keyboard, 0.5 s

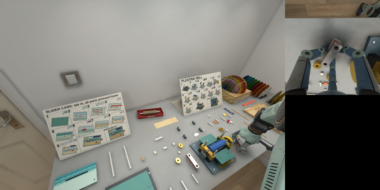R 601 648 348, 1 100 0, -99 1 12, 31, tips 0 -23 149, 20 12 147, -20 12 147. Base. Camera 668, 0 60 80, 100 0 0

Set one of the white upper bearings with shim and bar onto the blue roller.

> x17 thumb 0 13 -3 index -1 -2 -1 middle 1 -2 0
